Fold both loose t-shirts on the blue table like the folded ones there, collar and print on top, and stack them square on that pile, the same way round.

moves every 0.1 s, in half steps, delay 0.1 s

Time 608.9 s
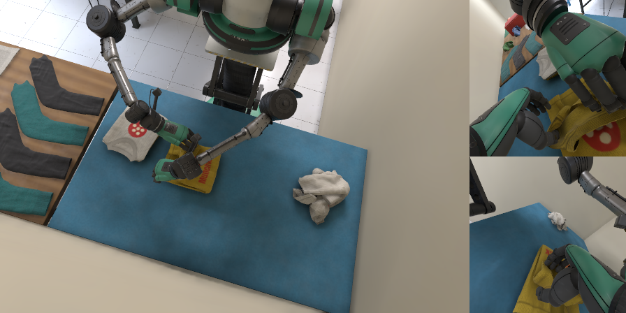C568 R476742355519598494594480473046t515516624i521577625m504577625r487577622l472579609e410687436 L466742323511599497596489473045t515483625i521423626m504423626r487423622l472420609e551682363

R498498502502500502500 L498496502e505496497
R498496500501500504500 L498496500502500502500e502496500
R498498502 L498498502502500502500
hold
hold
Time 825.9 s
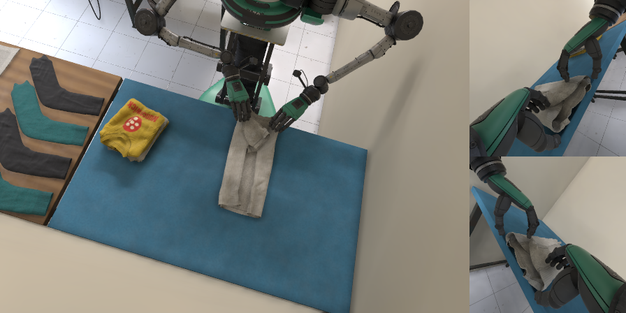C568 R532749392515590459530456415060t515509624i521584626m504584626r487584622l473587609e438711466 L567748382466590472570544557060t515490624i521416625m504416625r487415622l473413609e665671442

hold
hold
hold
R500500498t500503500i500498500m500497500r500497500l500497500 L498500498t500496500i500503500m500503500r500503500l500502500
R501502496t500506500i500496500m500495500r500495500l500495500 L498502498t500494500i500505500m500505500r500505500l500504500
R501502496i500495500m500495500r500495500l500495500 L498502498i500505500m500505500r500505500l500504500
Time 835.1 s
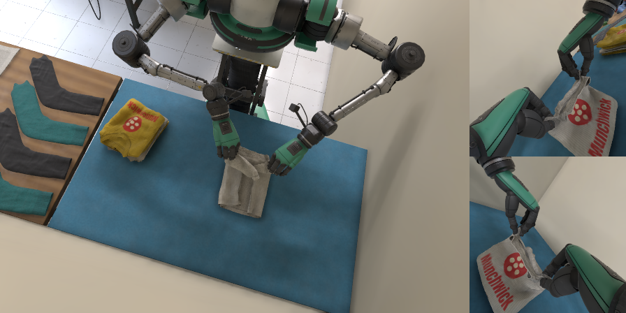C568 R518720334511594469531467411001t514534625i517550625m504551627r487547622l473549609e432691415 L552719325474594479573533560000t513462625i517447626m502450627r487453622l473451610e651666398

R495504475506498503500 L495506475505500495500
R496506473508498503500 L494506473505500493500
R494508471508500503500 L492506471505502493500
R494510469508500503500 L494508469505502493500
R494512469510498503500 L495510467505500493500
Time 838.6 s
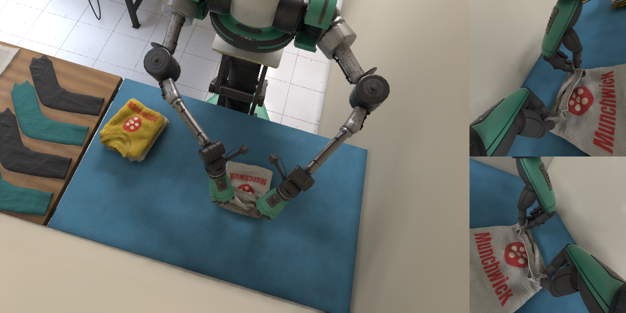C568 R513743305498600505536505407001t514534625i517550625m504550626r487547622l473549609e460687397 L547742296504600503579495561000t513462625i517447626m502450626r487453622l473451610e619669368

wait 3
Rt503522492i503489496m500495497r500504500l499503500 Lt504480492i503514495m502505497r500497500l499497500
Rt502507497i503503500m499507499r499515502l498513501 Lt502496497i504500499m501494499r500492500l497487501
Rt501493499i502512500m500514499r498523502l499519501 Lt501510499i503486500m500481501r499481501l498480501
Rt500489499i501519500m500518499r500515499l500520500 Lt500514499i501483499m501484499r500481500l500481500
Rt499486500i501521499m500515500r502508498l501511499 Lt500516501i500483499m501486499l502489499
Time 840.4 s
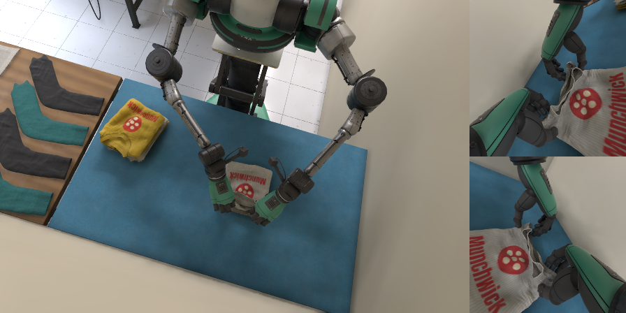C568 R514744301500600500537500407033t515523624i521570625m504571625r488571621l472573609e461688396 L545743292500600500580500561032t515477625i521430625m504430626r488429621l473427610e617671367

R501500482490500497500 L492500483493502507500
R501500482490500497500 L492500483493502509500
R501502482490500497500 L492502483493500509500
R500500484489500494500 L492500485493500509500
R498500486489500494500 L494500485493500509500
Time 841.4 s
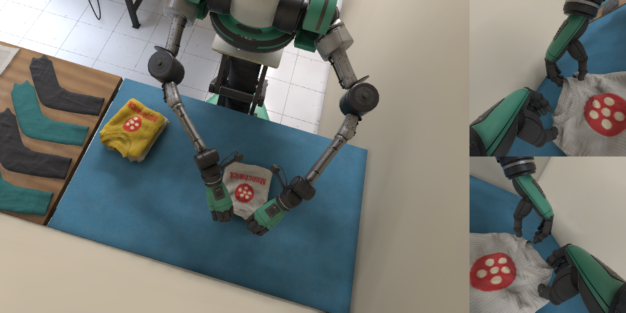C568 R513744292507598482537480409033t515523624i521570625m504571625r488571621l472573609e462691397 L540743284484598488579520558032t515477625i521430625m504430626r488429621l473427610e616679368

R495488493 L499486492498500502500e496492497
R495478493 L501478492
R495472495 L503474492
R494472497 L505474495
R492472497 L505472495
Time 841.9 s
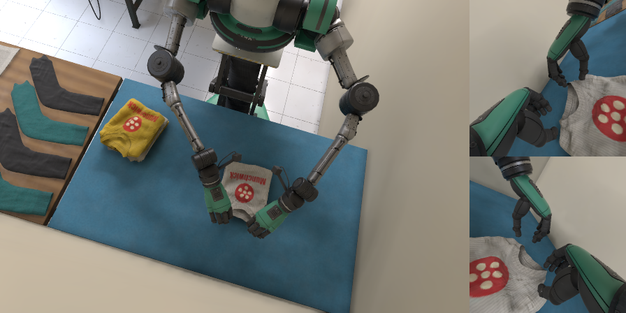C568 R512740290508597479537478410033t515523624i521570625m504571625r488571621l472573609e462690397 L540739281482597486579523557032t515477625i521430625m504430626r488429621l473427610e615678367

R494474499e488484498 L503474496
R494478499 L502476498
R496486499 L502486498
L502494500
hold
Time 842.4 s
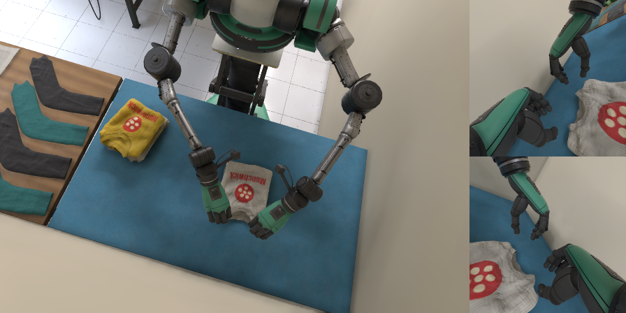C568 R511734289508597479537478410033t515523624i521570625m504571625r488571621l472573609e460687396 L541733280482597486579523557032t515477625i521430625m504430626r488429621l473427610e616675367

R500500502
hold
hold
hold
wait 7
R501496508498500500500t500494500i500506500m500506500r500506500l500506500 L503496506500498502500t500505500i500495500m500495500r500495500l500495500
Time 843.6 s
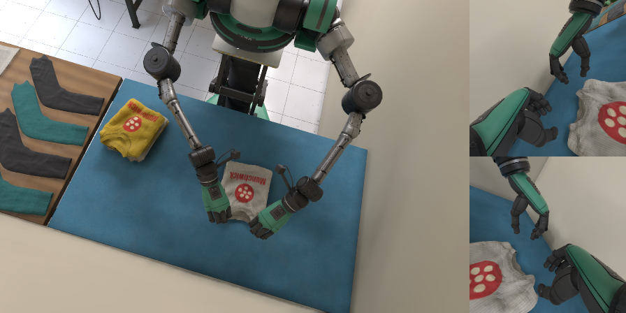C568 R511734289508598479537478410033t515523624i521570625m504571625r488571621l472573609e460687396 L541733280482597486579523557032t515477625i521430625m504430626r488429621l473427610e616675367

R502492516496502499500t500489500i500512500m500512500r500512500l501509500 L506492515t500511500i500489500m500489500r500489500l500490500
R501490520496502497500t500488500i500513500m500513500r500512500l501510500 L509488521498498502500t500513500i500487500m500487500r500487500l500490500
R503488525496502497500i500508500m500508500 L509486525497496504500
R502488527496502497500l500505500 L508488529497496504500l500495499
R504488529496502499500 L510490530497496504500e534482519
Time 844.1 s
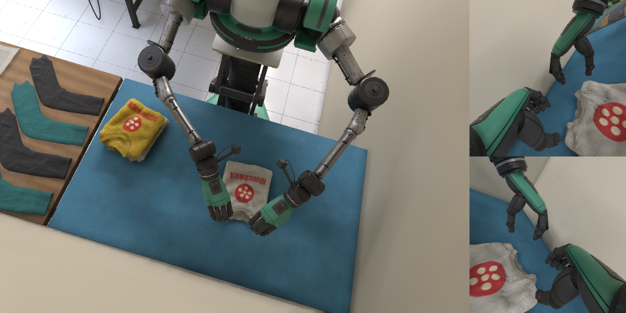C568 R511732293509597476535475410058t514511624i521584625m504584625r488584621l473584609e454688399 L543731284480597485577525559057t515489625i521417625m504417626r488416621l473416610e622673370

R506488531494504499500 L512488532495496505500e534480519
R505488535494504497500 L511488534495496505500
R505490537494504497500 L511490536497496504500
R505492537494504497500 L511490538497496504500
R507492537494504497500 L511492538495494505500
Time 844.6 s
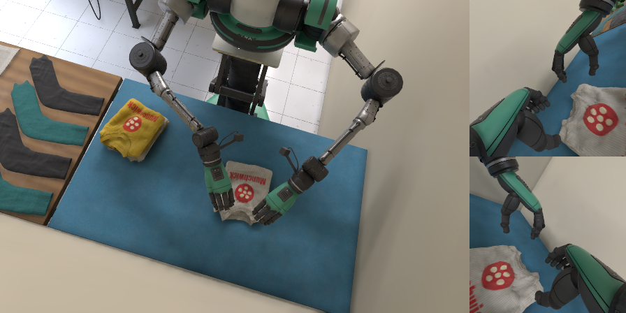C568 R513729302510595471532469410059t515510624i521584625m504584625r488584621l473587610e447691404 L546728292477595480573530561060t515490625i521416625m504416626r488415621l472413609e631669375

R507492537494502497500 L513494540495494505500
R507494539494504499500e477510517 L512494542497496506500
R506498541494504499500 L512498542497496506500
R508500542494504497500 L512500542495494505500
R508500542492504497500 L510500544495492505500
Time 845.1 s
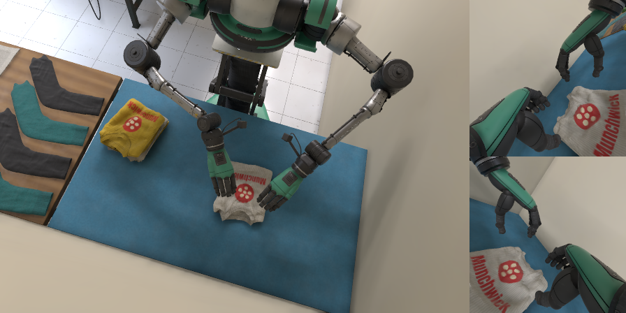C568 R515728312511593465528463411059t515510624i521584625m504584625r488584621l473587610e440695409 L549727303474593475569536563060t515490625i521416625m504416626r488415621l472413609e640669384

R508502544492504499500 L512502546495492505500
R508504546492504499500 L514506546493492505500
R510506546492504497500 L512508544493494505500
R510508544492504497500 L512508544493494505500
R508510542492504499500 L512508542495492505500
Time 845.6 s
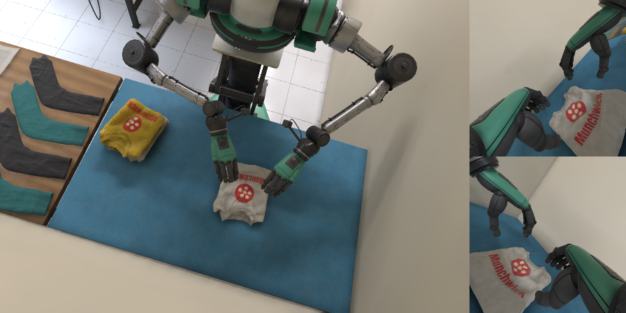C568 R517728324511590457524456413059t515510624i521584625m504584625r488584621l473587610e437701416 L552728315471590468562544565060t515490625i521416625m504416626r488415621l472413609e648672394

R509510540492504499500 L511510540495492505500
R507512535494504497500e497516522 L509512538493494505500
R508512531494504497500e497514520 L509512534493494505500
R506514527494504499500 L508512527495494505500
R505516523494504499500 L507514525495494503500
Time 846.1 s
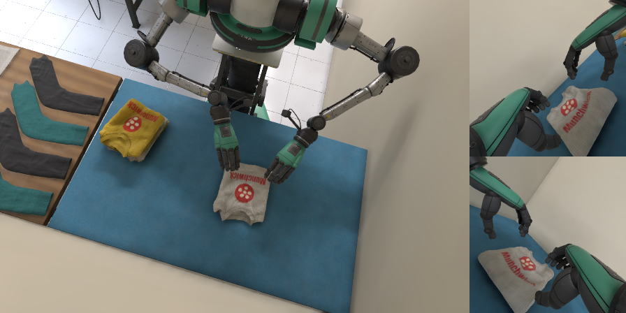C568 R520731333512586451520449416059t515510624i521584625m504584625r488584621l473587610e436707423 L555730325469586461555550567060t515490625i521416625m504416626r488415621l472413609e653673402

R502518516 L505518521
R502526514 L504524517500500502500
R502530512 L505530511500500502500
R503534510 L505534509
R501532506 L503534508
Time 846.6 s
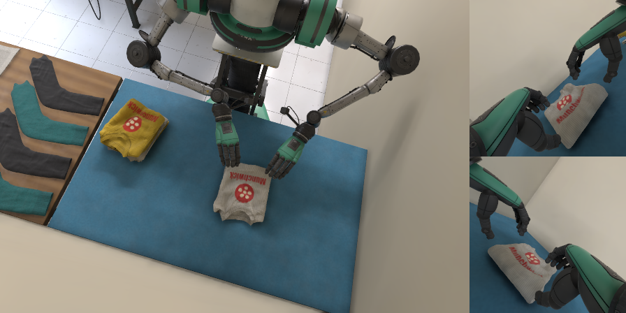C568 R521738339511585448518447417059t515510624i521584625m504584625r488584621l473587610e437712428 L557737330467585458552553567060t515490625i521416625m504416626r488415621l472413609e653674404

R501528506 L501530508
R501516504 L501518504
hold
hold
hold
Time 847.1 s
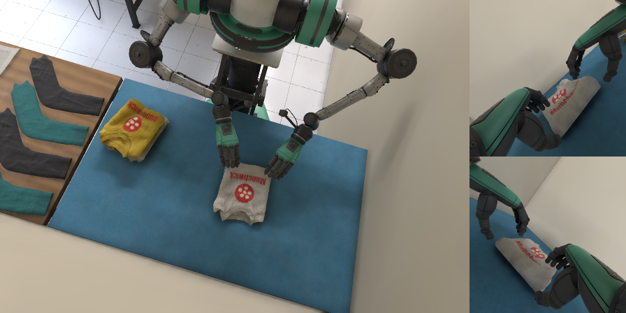C568 R521743340511585448518447417059t515510624i521584625m504584625r488584621l473587610e438714429 L557742331467585458552553567060t515490625i521416625m504416626r488415621l472413609e653675403

hold
hold
R498498498
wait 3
R500502498502500500500 L498504498503500496500
R501508496506500501500 L496508497507498495500
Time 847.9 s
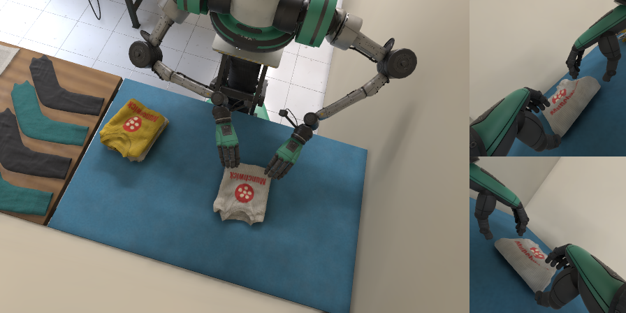C568 R521742339511585449518447417059t515510624i521584625m504584625r488584621l473587610e438714429 L557742331468585458552553567060t515490625i521416625m504416626r488415621l472413609e653675403

R501512494512498504500e501488482 L495510495509498493500
R501514494514498504500e501486480 L495514495511500493500
R501516492514498502500e505490480 L495516493511500491500
R503518492514498502500e506492483 L495516493511498491500
R503516492514500504500 L493514495511498491500
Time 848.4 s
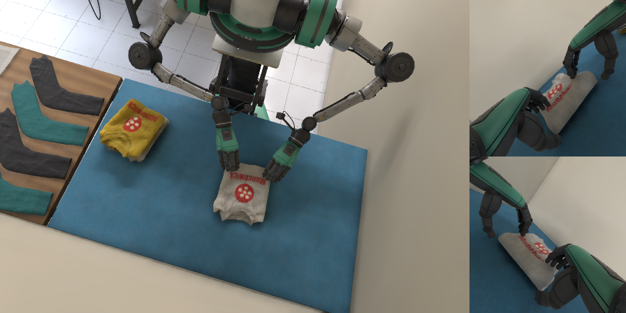C568 R521747338510591459521458411059t515510624i521584625m504584625r488584621l473587610e438711424 L556746330475591467555542572060t515490625i521416625m504416626r488415621l472413609e651677399

R501514492514500504500 L495514495511498491500
R501512494512498502500 L494512497509500493500
R501510494510498501500 L496508497507500495500
L498504500505500497500
L498502500
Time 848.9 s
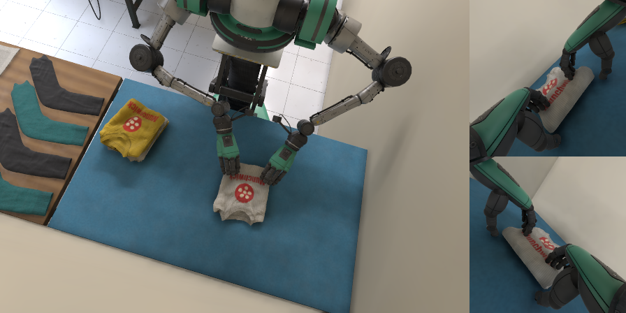C568 R521750336508594468522467408059t515510624i521584625m504584625r488584621l473587610e440710421 L555749329480594473557533576060t515490625i521416625m504416626r488415621l472413609e649678396

hold
hold
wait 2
R500500500498500500500t500503500i500498500m500498500r500498500 L500500500498500502500t500498500i500502500m500502500r500502500l500503500
R500500498496500499500t500507500i500495500m500495500r500495500l500496500 L500500498495500503500t500494500i500505500m500505500r500505500l500507500
R500502498494500499500 L500500498495500503500t500495500i500505500m500505500
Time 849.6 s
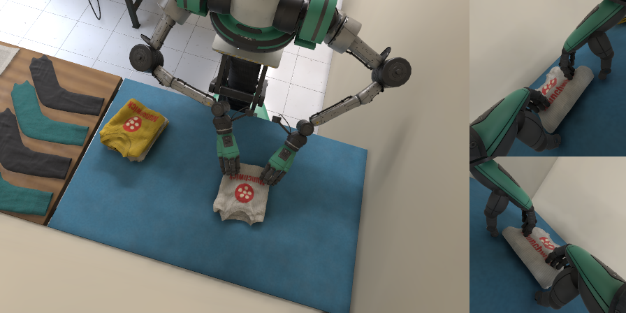C568 R521750336508594468522467408059t515510624i521584625m504584625r488584621l473587610e440710421 L555749329480594473556533575059t515490625i521416625m504416626r488415621l472414609e648679396

R501502496494500499500i500495500m500495500r500495500 L498500498495500503500t500496500i500505500m500505500r500505500l500506500
R500502498494500499500t500504500i500495500m500495500r500495500l500497500 L498502498495500503500t500496500i500505500m500506500r500505500l500507500
R500500498494500497500i500495500m500495500r500495500l500497500 L498502498495500503500t500496500i500505500m500506500r500505500l500506500
R500500498494500497500t500503500i500495500m500495500r500495500l500497500 L498500498494500503500t500496500i500505500m500506500r500505500l500506500
R499502496494502499500t500503500i500495500m500495500r500495500l500497500 L498502498495500503500t500496500i500505500m500506500r500505500l500506500
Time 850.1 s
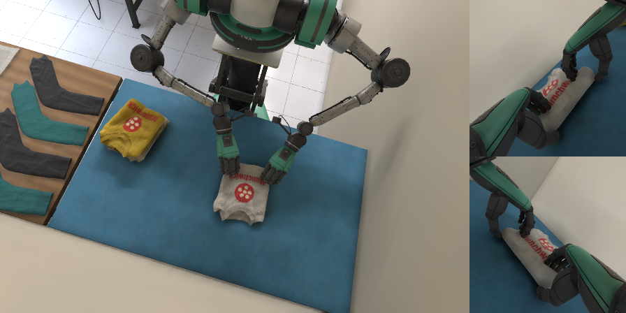C568 R521751335509592463522462410043t515518624i521576625m504576625r488576621l473581610e440711423 L554750328477592469555539574043t515483625i521425625m504425626r488424621l472425609e649680397

R501502496494500499500t500503500i500495500m500495500r500495500l500497500 L498502498495500503500t500495500i500505500m500506500r500505500l500506500
R503502496494500499500t500503500i500495500m500495500r500495500l500497500 L498502498495500503500t500495500i500505500m500506500r500505500l500505500
R500502498494500499500t500504500i500495500m500495500r500495500l500497500 L498502498495500503500t500495500i500505500m500506500r500505500l500505500
R500502498494500497500i500495500m500495500r500495500l500497500 L498502498495500503500t500495500i500505500m500506500r500505500l500505500
R501502496492500497500t500504500i500494500m500495500r500495500l500497500 L498502498494500503500t500494500i500505500m500506500r500505500l500505500
